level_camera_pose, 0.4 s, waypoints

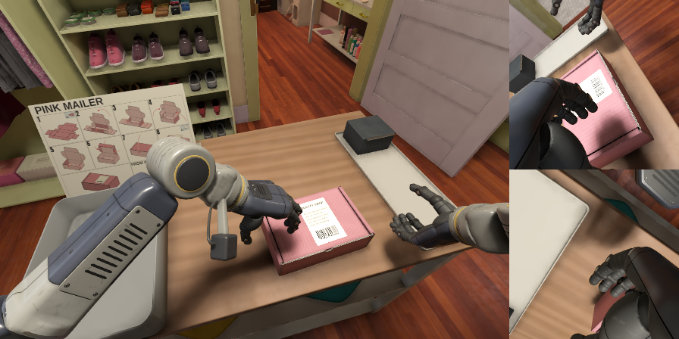R 316 434 286, -12 34 93, 7 94 -33, 60, tips 15 9 125, 21 84 126, 4 84 126, -13 84 121, -28 87 109. L 8 413 218, -2 100 -1, -95 -2 -30, 70, tips 15 -4 124, 21 -89 125, 4 -90 125, -13 -89 122, -27 -91 108. Base. Camera 584, -4 73 68, 100 5 0
R579608322488534593507594467060t500500500i500500500m500500500r500500500l500500500 L502603304498600499405498470070t500500500i500500500m500500500r500500500l500500500 B500500500

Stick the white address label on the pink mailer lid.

done
